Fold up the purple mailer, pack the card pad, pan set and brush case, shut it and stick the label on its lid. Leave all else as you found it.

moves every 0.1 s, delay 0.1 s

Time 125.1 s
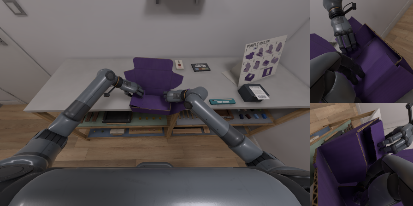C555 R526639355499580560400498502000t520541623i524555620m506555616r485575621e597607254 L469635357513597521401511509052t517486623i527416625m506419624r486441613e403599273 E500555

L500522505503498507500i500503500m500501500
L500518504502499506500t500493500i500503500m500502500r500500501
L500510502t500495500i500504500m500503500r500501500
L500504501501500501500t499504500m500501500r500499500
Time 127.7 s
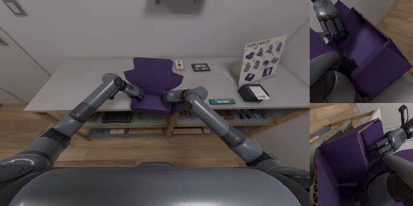C555 R526639355499580560400498502000t520541623i524555620m506555616r485575621e597607254 L468644359502597524400501507033t517472623i526421625m506422624r485425621e404600273 E500555

Lt503475491i499517497m500509498r500503500
Lt504467486i498521496m500511498r500505499
Lt504472487i499516496m500508498r500505499
Lt504475489i499517496m500510498
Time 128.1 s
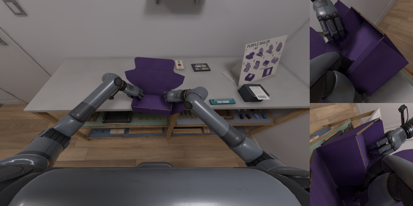C555 R527639355500580560400498502000t520541623i524555620m506554616r485575621e598607254 L467644359502597524400500507015t517460620i526429624m506429623r485429620e404600273 E500555

Li499517495r500504500
Li499518495m500510497
Lt504475488m500510497r500504500
Lr500504499
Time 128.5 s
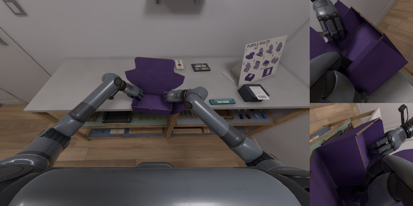C555 R527639355500580560400498502000t520541623i524555620m506554616r485575621e598607254 L467644359502597524400500507013t517460621i526431624m506430624r485430621e404600273 E500555

Lr500505499
hold
L502501500
hold
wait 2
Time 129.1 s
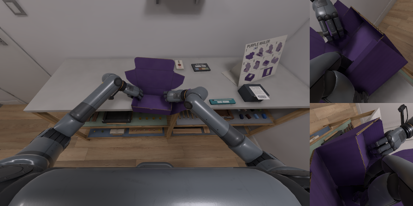C555 R527639355500580560400498502000t520541623i524555620m506554616r485575621e598607254 L467644359502597524400500507013t516461621i526431624m506431624r485431621e404600273 E500555

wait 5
L502501501
Lt505476489
hold
L502500500
hold
hold
hold
L501500501499499497500
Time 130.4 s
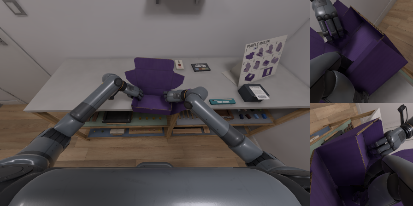C555 R527639355500580560400498502000t520541623i524555620m506554616r485575621e598607254 L467645359502597524400500507013t517461621i526432624m506431624r485431621e404600273 E500555

L501500501499499494500
L501501501499500492500
L501500500499500491500
L501500500500500491500r500506498
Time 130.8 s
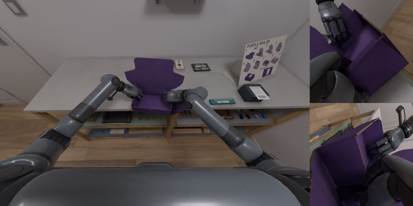C555 R527639355500580560400498502000t520541623i524555620m506554616r485575621e598607254 L467645359512597523401510507012t517461621i525432624m506431624r485431621e405601271 E500555

L501500501500500492500
L501500501
hold
hold
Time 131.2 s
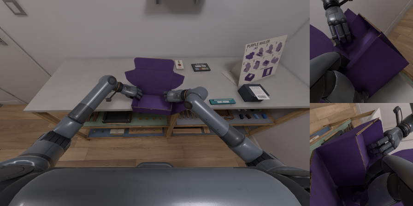C555 R527639355500580560400498502000t520541623i524555620m506554616r485575621e598607254 L467645359518596523402517507012t516460621i525432624m506431624r485430621e405601271 E500555

L503501501497500503500t502488495i500507498m500505498r500503499
L504502501495501507500t501500500i500501500m500501500r500500501
L504503500494502509500t500501500i500499500m500499500r500499500
L503505500494502510500t500499500
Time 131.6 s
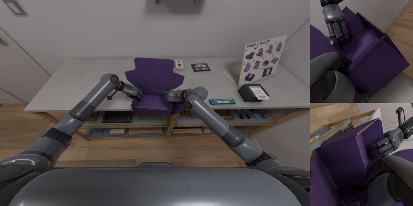C555 R527639355500580560400498502000t520541623i524555620m506554616r485575621e597607254 L468645359510598517401508508016t516463621i526431624m506430624r485430621e406599275 E500555

L503506500493502510500i500501500
L503505500494502509500m500501500
L502503500496501506500t501503501i500499500m500500501r500504500
Lt502498500i500501500m500501500
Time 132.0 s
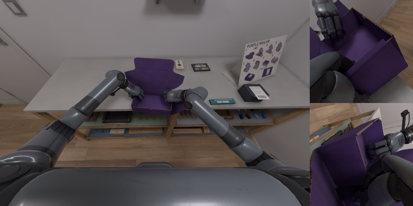C555 R527639355500580560400498502000t520541623i524555620m506554616r485575621e597607254 L468646359499600510401498510019t516465622i526430624m506430624r485430621e408597280 E500555

Lt502497499i500502500
Lt501495499r500501500
Lt501495499
Lt502485495i499507498m500504499r500502500
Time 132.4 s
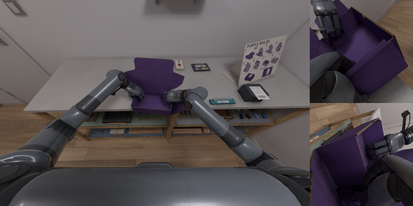C555 R527639355500580560400498502000t520541623i524555620m506554616r485575621e597607254 L468646359498600509401497510019t516466622i526430624m506430624r486432621e408597280 E500555

Lt504474489i499514496m500508498r500504499
Lt504469485i499517495m500509497r500505499
Lt504473486r500505499
Lt504478489i499515496m500508498r500504499
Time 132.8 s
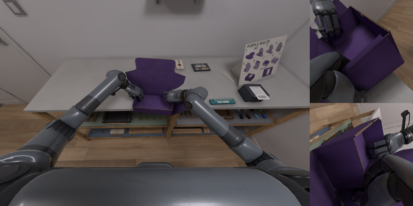C555 R527639355500580560400498502000t521541623i524556620m506553616r485575621e598607254 L468647358497600509401496510004t516456620i525436623m506435623r486435620e408597280 E500555

Lt504478489i499515495
Lt504477489i499515495r500504499
Lt504475487i499516494m500508497
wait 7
R501505503t504523489m500495497 L501500502507500498500t504477489i499514495
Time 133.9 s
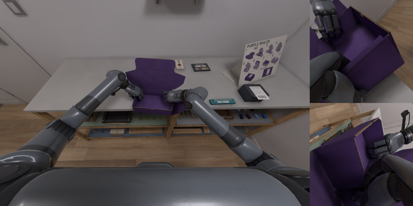C555 R527639355500580560400498502000t521541623i524556620m506554616r485575621e598607254 L468647358497600509401497510003t516457620i525437623m506436623r486436620e408597280 E500555

R501505506t503517493 L500500504514500496500t503483493i499511497m500506498r500503499
R501505507m500495498 L499499504516500496500t502487495i499509498m500504499r500502499
R500505508 L498499504516501497500t502489496i500507498
Ri499491496 L498500502517501497500t502490497i500505499m500503499r500501500
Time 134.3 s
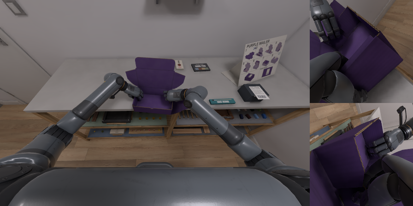C555 R527639357500580560400498502000t521540623i524555620m506554616r485575621e597607255 L468647360502597524401499510004t516458621i525437624m506436624r486436620e405599275 E500555

L499501500518500498500t502491497i500504499m500502499
L500501498518500498500m500503499
L500501498517500498500i500505499
L500503498514500499500i500504499
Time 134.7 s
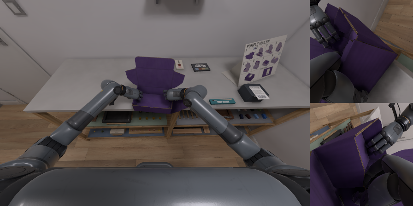C555 R526639358499580560400498502000t520540623i524556620m506554616r485575621e597607256 L467646361506588548401501511005t516459622i525437624m506436624r486436621e402603264 E500555

L500506498511500499500t500491497
L499509498511501499500m500502500
L499511498510501499500m500501500r500501500
L498513498507501499500t501490496i500504499m500502499
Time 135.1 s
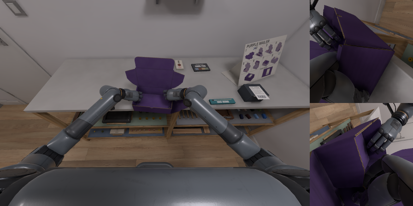C555 R526639358499580560400498502000t520540623i524556620m506554616r485575621e596607257 L467645361506579562400500509006t517460623i525438624m506438624r486437620e400605258 E500555

L498513498505502499500
Li500503499r500501500
hold
Lm500501500
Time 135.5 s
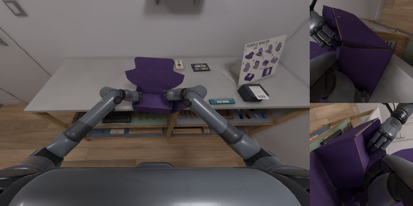C555 R526639358499580560400497502000t520540623i524556620m506554616r485575621e596607257 L467645361505577564400500509006t518461623i525439623m506438623r486437621e400606257 E500555

L498513498r500501500
R501505502
hold
Lt500491497
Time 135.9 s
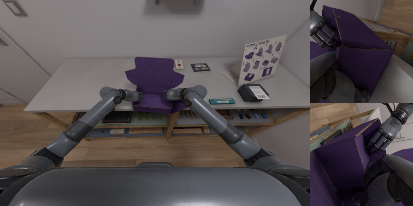C555 R526639358499580560400497502000t520540623i524556620m506554616r485575621e596607257 L467645361505577564400500509006t518461623i525439623m506438624r486438621e400606257 E500555

L498514498t500496499i500501500m500501500
L498516498t500501500i500499500m500499500r500499500
L497517498t500501500
L497519498t500501500i500498500m500497500r500497500
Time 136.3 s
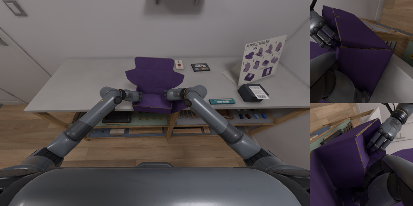C555 R526639358499580560400498502000t520540623i524556620m506554616r485575621e596607257 L468645361506577564400500509008t518462623i525438624m506438624r486438621e400606257 E500555

Lt500501500i500497500m500497500r500497500
Lt500504499i500495500m500495500r500495500
Lt500510500i501494501
Lt500512500i500496501
